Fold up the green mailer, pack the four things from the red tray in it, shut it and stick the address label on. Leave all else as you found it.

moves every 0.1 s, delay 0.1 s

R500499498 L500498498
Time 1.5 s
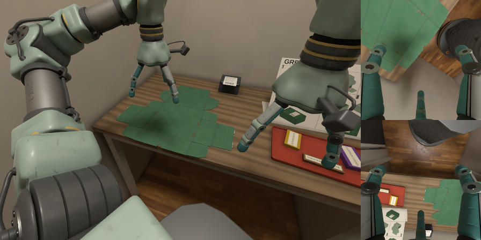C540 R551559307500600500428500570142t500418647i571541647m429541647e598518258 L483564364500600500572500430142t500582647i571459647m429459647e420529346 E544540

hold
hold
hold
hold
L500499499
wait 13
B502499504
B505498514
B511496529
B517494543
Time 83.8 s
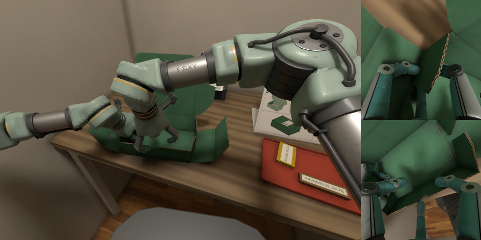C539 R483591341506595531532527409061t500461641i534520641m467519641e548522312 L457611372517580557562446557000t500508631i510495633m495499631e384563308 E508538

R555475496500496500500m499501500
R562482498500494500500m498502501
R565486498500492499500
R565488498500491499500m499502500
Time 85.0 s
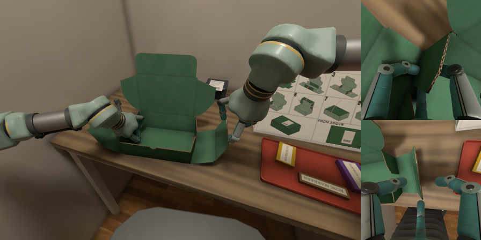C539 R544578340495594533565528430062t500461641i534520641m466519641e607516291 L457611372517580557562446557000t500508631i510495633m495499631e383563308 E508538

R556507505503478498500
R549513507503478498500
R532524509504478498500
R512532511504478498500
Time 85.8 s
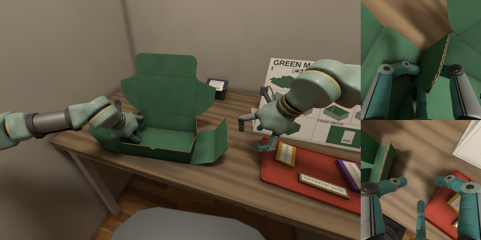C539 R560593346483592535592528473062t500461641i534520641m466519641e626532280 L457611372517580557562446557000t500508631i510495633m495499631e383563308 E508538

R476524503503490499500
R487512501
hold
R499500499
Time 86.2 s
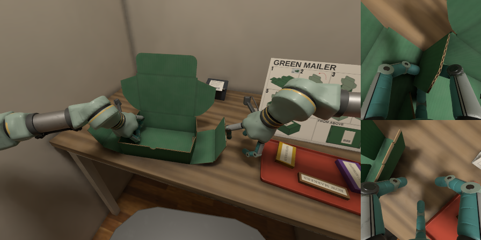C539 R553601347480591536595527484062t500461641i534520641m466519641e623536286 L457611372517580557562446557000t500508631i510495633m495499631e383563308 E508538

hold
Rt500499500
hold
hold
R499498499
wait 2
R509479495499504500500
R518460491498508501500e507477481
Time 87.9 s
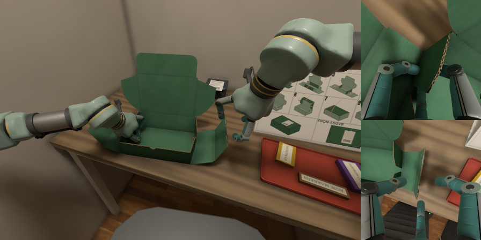C539 R538575340490594534581527448062t500461641i534520641m466519641e610517289 L457611372517580557562446557000t500508631i510495633m495499631e383563308 E508538

R430503496497520502500
R430506497497521502500
R431509497498521502500
R432511496499521502500
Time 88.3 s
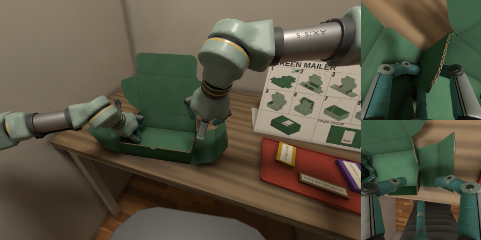C539 R515577339496595532566526430062t500461641i534520641m466519641e588513301 L457611372517580557562446557000t500508631i510495633m495499631e383563308 E508538

R433514496499521502500
R433517495499521502500
R436522495499521501500
R441525496500519501500
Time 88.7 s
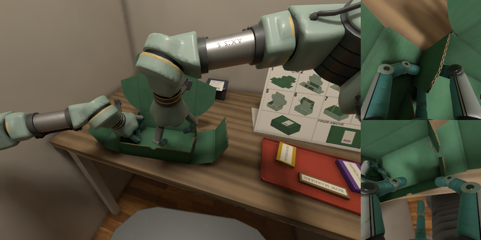C539 R492582338502595530546526415062t500461641i534520641m466519641e563514308 L457611372517580557562446557000t500508631i510495633m495499631e383563308 E508538

R460526499
R480525503501506501500
R496523505 L500508497
R503522507 L500506497
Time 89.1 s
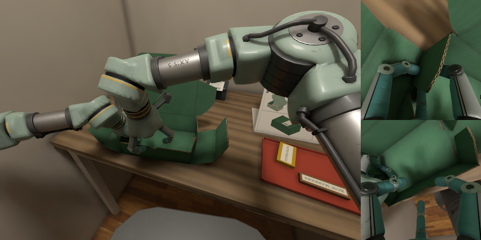C539 R480591338506595530534526410062t500461641i534520641m466519641e545519310 L457611372517580557562446557000t500508631i510495633m495499631e384563308 E508538

R503514509
R503506512
R504498514 L499506497
R504496514
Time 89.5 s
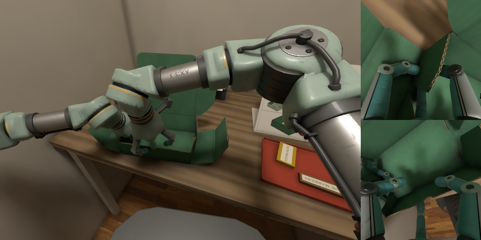C539 R480596341506595530534527410063t500461641i534520641m466520641e544523312 L457611372517580558562446557000t500508631i510495633m495499631e384563308 E508538

R504496511
hold
Rm504493499
Rm506491499
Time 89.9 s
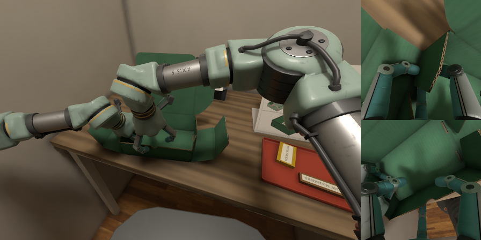C539 R481595344506595530534526410067t500460641i534520641m462526641e545524312 L457611372517580558561446557000t500508631i510494633m495499631e384563308 E508538

Rm507490499
Rm507489498
Rm508488498
Rm508487498
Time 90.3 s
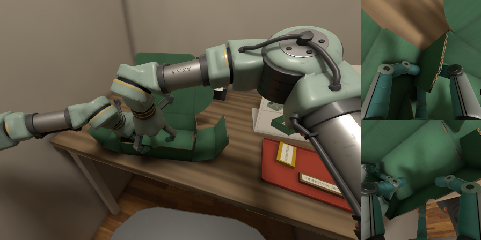C539 R481595344506595530534526410066t500460641i534520641m464525641e545524312 L457611372517580558561445557000t500508631i510494633m495499631e384563308 E508538

Rm508487498
Rm507487498
Rm505487497
Rm503491498
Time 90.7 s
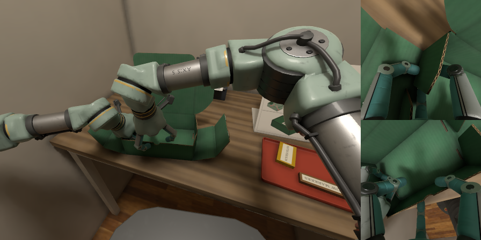C539 R481595345506595530534526410061t500461641i534520641m469518641e545524312 L457612372517579559561445557000t500508631i510495633m495499632e383564308 E508538

Rm502492498
Lt500487489i478512480m518508482
Rm501493499 L501506497t500485488i476513477m520509479
Rm501494499 L501508496i476514477m520510479
Rm500494499
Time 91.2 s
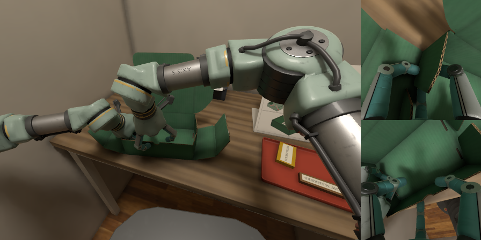C539 R481595345506595530534526410061t500461641i534520641m468517640e545524312 L457612372517578560561444556000t500508631i510495633m495499631e383564308 E508538

hold
Rm500495499
Rm500495499 L501508497
hold
Rm500496499
Rm500496499
Rm499496499
R501491497500498500500m499497500
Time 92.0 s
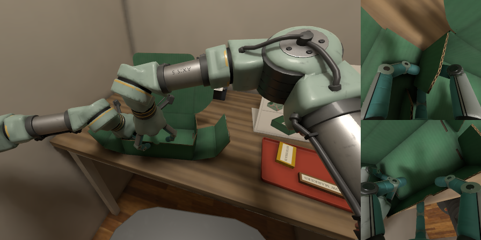C539 R481595345506595530534527410062t500460641i534520641m467518640e545524312 L457612372517579560561444556000t500508631i510495633m495499631e383564308 E508538

R504479492500494500500t500501500i499499499m500497500
R514472496501493501500t500505495i495497494m501501500
R528473507502495501500t500506494m501503500
R541483520503498501500t500504495i496498494 L501508497
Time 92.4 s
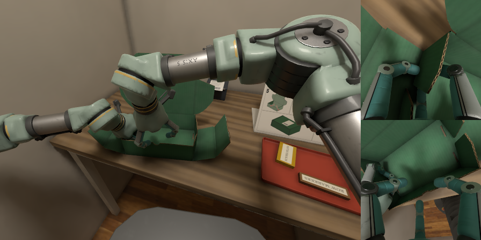C539 R484589344504595531539527412057t500464638i531518637m467517640e548520311 L457612372517579559561444556000t500508631i510495633m495499631e383564308 E508538

R549493528503499502500i496498497
R552502530503500502500t500501499i496498498
R553507531503500502500t500501498
R551512530504500502500t500502498
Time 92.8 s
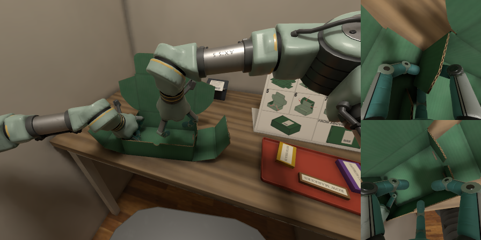C539 R499587353501594534539531413052t500467635i526515633m467519640e562519311 L457612372517579559561444556000t500508631i510495633m495499631e383564308 E508538

R549518528t500503499
R538518521503500501500t500503499
R522512512
hold
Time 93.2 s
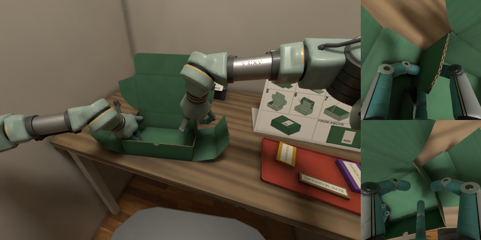C539 R514592362500593537539535415049t500470633i525515633m467519640e576524311 L457612372517579559561444556000t500508631i510495633m495499631e383564308 E508538

Rt500497502i499499499m501500499
Rt500502500i492495496m510494497
Rt500501500i499500500m503498495
Rt500502499i502501501m502499494
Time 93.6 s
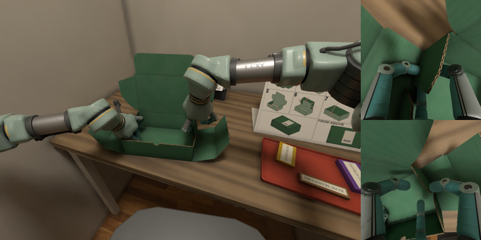C539 R515593363500592538539535415042t500470633i521512631m471516639e578525311 L457612372517579559561444556000t500508631i510495633m495499631e383564308 E508538

Rm500500495
R501498499m502499497
Rt500499500i497498499m503498499
Rt500501500i500501500
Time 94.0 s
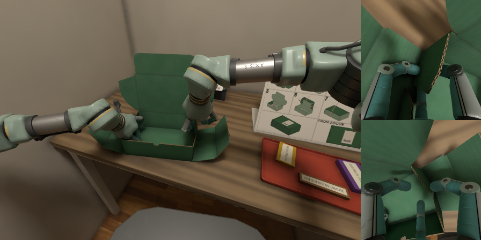C539 R515593363500592538539535415043t500471632i525514632m473515633e578525311 L457612372517579559561444556000t500508631i510495633m495499631e383564308 E508538

R501499499i501500500
Rt500501500m501500500
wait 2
R501512498
R501525497
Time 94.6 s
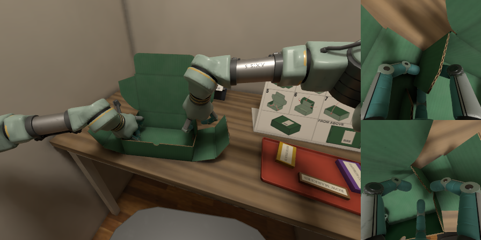C539 R515593363500592538539535415041t500472632i525514632m475514633e578525311 L457612372517579559561444556000t500508631i510495633m495499631e383564308 E508538

R501536496500501500500
R501536496t500504500i496499500m504498500
R503525497t500505500i496498500m504497500
R504513498i496498500m504497500
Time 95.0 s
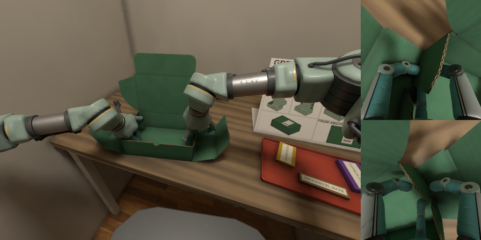C539 R515604362500593538538535414037t500474632i523513632m477514633e578531313 L457612372517579559561444556000t500508631i510495633m495499631e383564308 E508538

Rt500503500i496498500m504498500
Rt500500499i497498499m504498498
Rt500506496i490494494m511494493
Rt500503500i496498500m504498500
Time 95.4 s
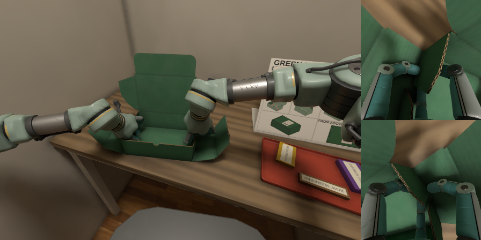C539 R516606361500592538538535414028t500477632i519511632m482511632e579533313 L457612372517579559561444556000t500508631i510495633m495499631e383564308 E508538

Ri498499502m502499502
Rt500501502i499500503m501500503
Rt500503501i497498501m503498501
Rt500504500i496498500m504498500
Rt500505500i496498500m504498500
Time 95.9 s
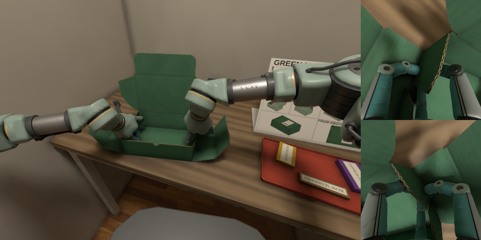C539 R516606361500592538538535414017t500481632i514508632m487508632e579533313 L457612372517579559561444556000t500508631i510495633m495499631e383564308 E508538

Rt500504500i496498500m504498500
Rt500504500i496497500m504497500
Rt500504500i500499500m504497500
R501499499t500505500i501500500m504497500
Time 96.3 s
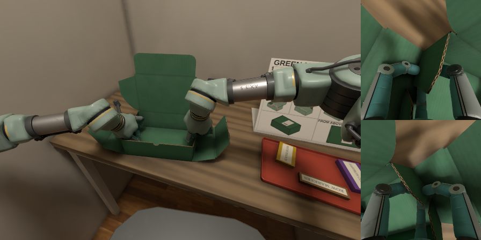C539 R516606361500592538538535414007t500486633i510506633m491505632e579533313 L457612372517579559561444556000t500508631i510495633m495499631e383564308 E508538

Rt500505500m504498500
Rt500505500
Rt500506499
Rt500505496i493496495m506496495
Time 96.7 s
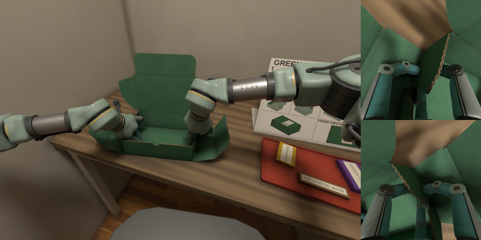C539 R516606361500592538538535414003t500491633i512507633m495503633e579533313 L457612372517579559561444556000t500508631i510495633m495499631e383564308 E508538

Rt500510491i484491487m515491486
Rt500516485i477487478m521487476
Rt500517485i477487478m522486475
R498501498
R496503497m522488476 Lt500488491i481511484m516508485
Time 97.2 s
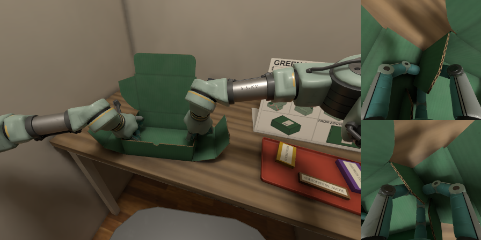C539 R516606361500592538538535414000t500493632i511505632m496502632e579533313 L457612372517579559561444556000t500508631i510495633m495499631e383564308 E508538

R496504497 Lt500496497i493504495m506503495
R497505497 L500507498t500501500i501500500m499500500
R498505497 L500506498t500502500i502499500m498499500
R499506496 L500505499t500503500i503498500m497498500
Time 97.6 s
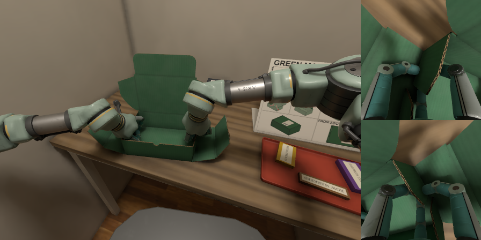C539 R515607361500592538538536415000t500493632i511505632m495502632e578533314 L457612372517579559561445557002t500509631i511494633m494499632e383564308 E508538

R499505497 L500504499t500504500i503498500m496497500
R500505497 Lt500503500i503499499m495497500
R500504498 Li501500500
Lm495497502
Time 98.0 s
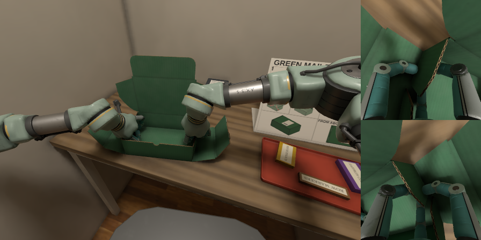C539 R514608360500592538538535415000t500493632i511505632m495502632e577534314 L457612372517579559561444556009t500513631i514492633m493498630e383564308 E508538

Lm495496502
Lm495496503
hold
Lm496496504
hold
Lm496495504
Lm496495504
hold
Lm495495505
hold
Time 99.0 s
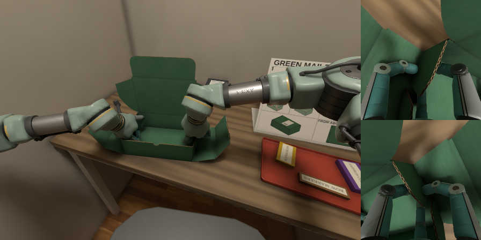C539 R514609360500592538538535415000t500493632i511505632m495502632e577534314 L457611372518578560561444556010t500513631i514493633m491497631e383564308 E508538

Lm495494504
Lm495494504
hold
hold
hold
Lm495493504
hold
hold
R501501499
Lm495493504
hold
hold
Lm495492504
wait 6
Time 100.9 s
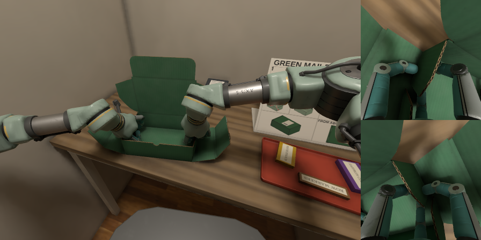C539 R514609360500592538538535415000t500493632i511505632m495502632e577534314 L457611372518578560561443556010t500513631i514493633m490497632e383564307 E508538

Lm495492504
hold
hold
hold
Lm495491504
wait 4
R501500500
R501499500 Lt500497502i496502500m500495504
Li495502500m503499502
Lt500496501i495503499m504500501
Lt500495500i495503499m505501500
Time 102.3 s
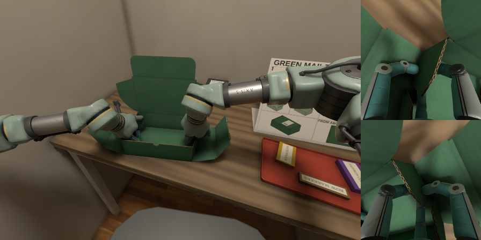C539 R514608360500592538538535415000t500493632i511505632m495502632e577534314 L457611372518578560561443556006t500511633i511494633m491497632e383564307 E508538

R501500499 L500505499t500499500i499500499m502499500
Lt500494495i490505492m509503493
Lt500488489i482510484m517508484
R501500499500501500500 Lt500483485i477513477m522511477
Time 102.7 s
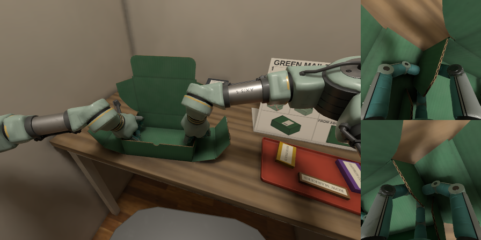C539 R514608360500592538538535415000t500493632i511505632m495502632e577534314 L457612372518578559561444556001t500509632i510495633m494499632e383564307 E508538

Rt500515487m522489477 Lm521510478
Rt500509491i483492486m515492485
R502499500t500497498i496499495m500501495 Lm521510479
Rt500489500i505504500m489507500
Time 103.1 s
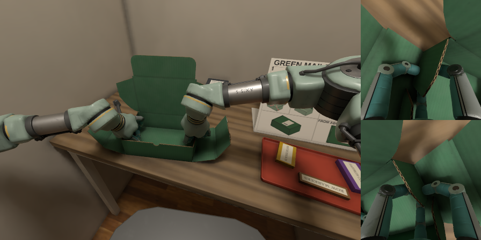C539 R514608360501592538538535414000t500493631i511505632m495501632e577534314 L457612372517579560561444556000t500508632i510495632m494499631e383564308 E508538

R501499500t500489501i507506501m488508501
Rt500491503i508506503m490507503
Rt500496501i504503501m495504501
Ri501500501
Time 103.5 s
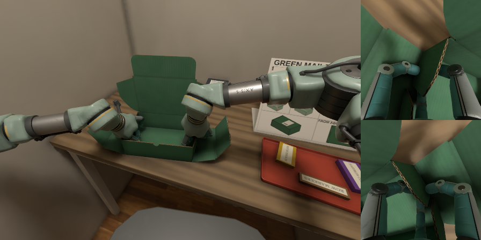C539 R514608360501592538538535414022t500481632i517510632m484509633e577534314 L457612372517578560561444556000t500508632i510495632m495499631e383564307 E508538

Rt500497500i502501500m497502500
L500505498
R501498499
hold
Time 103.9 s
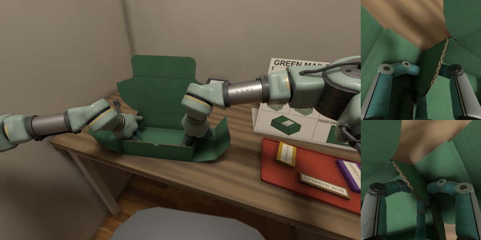C539 R514608360501592538537535414028t500478633i519511632m481511633e577534314 L457612371517578560561444556000t500508632i510495632m495499631e383564307 E508538

Rt500497500i503501500m498501500
Rm498501500
R501498500i502501500
L500506498
Rt500497500i503502500m497502500
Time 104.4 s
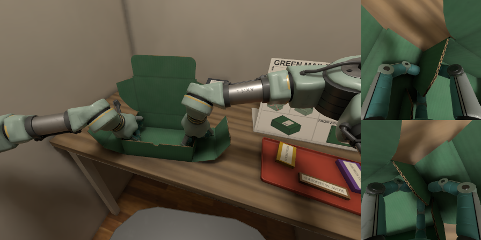C539 R514608360501592538538535414033t500475632i522512633m479512633e577534314 L457612371517578560561444556000t500508632i510495632m495499631e383564307 E508538

hold
hold
hold
Rt500498500m499501500 Li477513478
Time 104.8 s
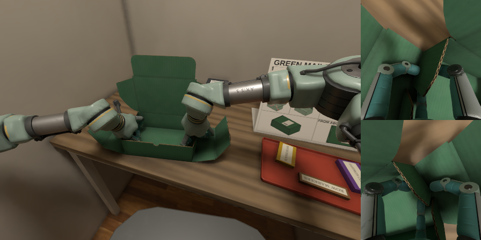C539 R514608360501592538537535414040t500472632i524514633m476514633e577534314 L457612372517578560561444556000t500508632i510495632m495499631e383564307 E508538

R501498499
Rt500499500m499500500
R501498500
R501498500 L500507498m522509479
hold
R501495499
R501483498
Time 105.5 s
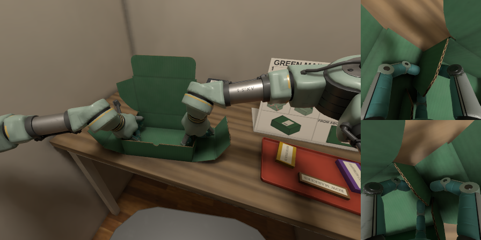C539 R514608361501592538537535414041t500471632i524514633m475514633e577534314 L457612372517578560561444556000t500508632i510495632m495499632e383564308 E508538

R500469497
R500458496
R502454494t500497500i504502500m497502500
R514453494499497500500t500494505i509506508m491505508
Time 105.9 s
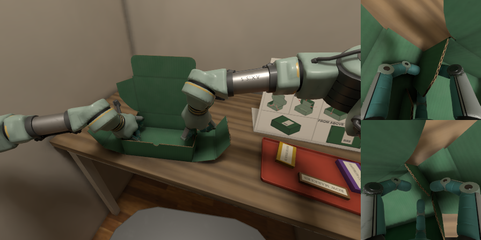C539 R514598360500592538538535414041t500471632i525514633m475514633e578529312 L457612372517578560561444556000t500508632i510495632m495499632e383564308 E508538

R529455493499493499500t500491508
R545462492499488498500t500493507
R555471491500485498500t500494505i502501502
R560481491500482497500t500498502
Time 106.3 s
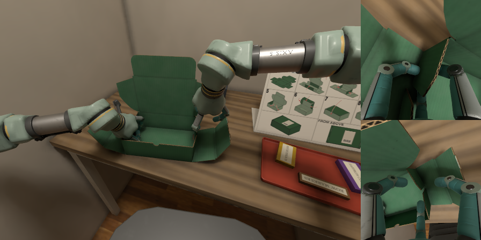C539 R524584358498593537545534418061t500462640i533520640m466519641e586520306 L457612372517578560561444556000t500508632i510495632m495499632e383564308 E508538

R560487492500480497500t500498501 Li477514478
R556493493500478496500t500501499
R552497493501478496500 L500507498
R548502494501478496500e539509473
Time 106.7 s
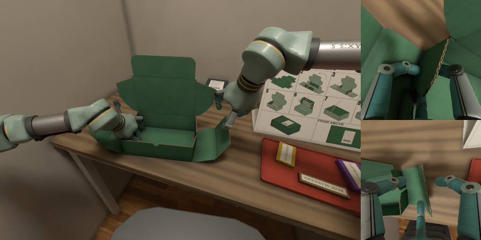C539 R543580355493593537564532431062t500461641i534520641m466519641e604519296 L457612372517578560561444556000t500508632i510495632m495499632e383564308 E508538

R544505494502478497500e536511474
R540510495502478497500
R535514495502478497500
R526521496502478496500
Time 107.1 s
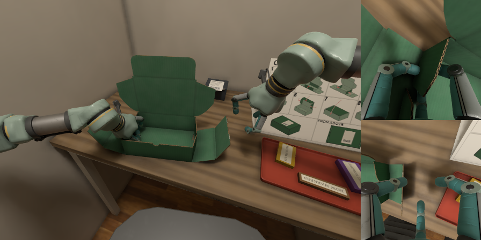C539 R558582353487592536581531450062t500461641i534520641m466519641e617523286 L457612372517578560561444556000t500508632i510495632m495499632e382564308 E508538

R516526497502478496500
R503529499503478497500
R493529500504479497500
R484531501504481498500
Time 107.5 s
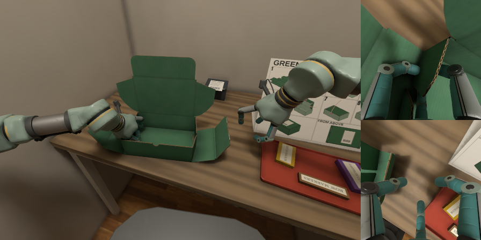C539 R563591353481592535592529474062t500461641i534520641m466519641e623530283 L457612372517578560561444556000t500508632i510495632m495499632e382564308 E508538

R480531502503485498500
R483523502502490499500
hold
hold
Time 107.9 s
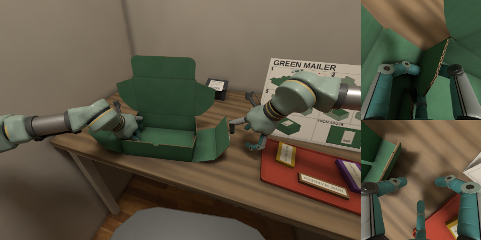C539 R557600353477591534596527490062t500461641i534520641m466519641e622535286 L457612372517579560561444556000t500508632i510495632m495499632e382564308 E508538

R499500499500500500500 Lm522508479
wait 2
R500499499
R497498500t500499500
R484497501500500503500
R469494504501499506500
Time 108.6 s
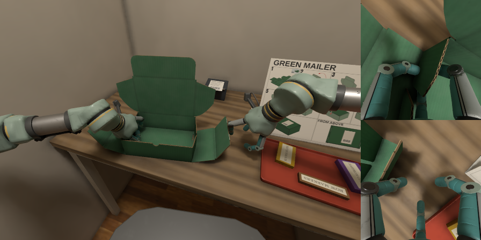C539 R557601353477591534596527491062t500461641i534520641m466519641e622536287 L457612372517578560561444556000t500508632i510495632m495499632e382564308 E508538

R458492505501499508500
R455490505501499507500
R457485505501499505500
R460481504
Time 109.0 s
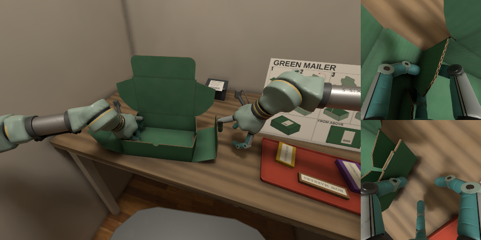C539 R545599355470589535594534492062t500461641i534520641m466519641e618537292 L457612372517578560561444556000t500508632i510495632m495499632e382564308 E508538

R463479505e473485517
R464482504t500499501 L500507498
R465488504
R466493504t500498501
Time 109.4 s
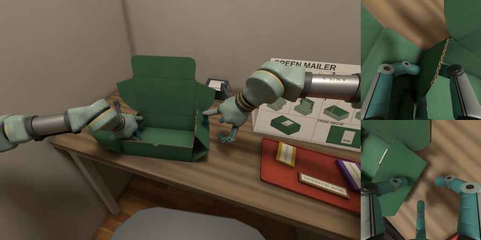C539 R532593357468588535593537493061t500462640i534520641m466519641e609532298 L457612372517578560561444556000t500508632i510495632m495499632e382564308 E508538

R467498504
R469502504500500501500
R472506504501500503500
R476509503501499505500t500498501
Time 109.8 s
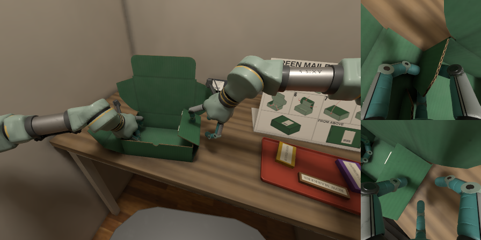C539 R521591358468588535593537493062t500462641i534520641m466519641e600531303 L457612372517578560561444556000t500508632i510495632m495499632e383564308 E508538

R484507502501499505500t500498501
hold
hold
Rt500499500
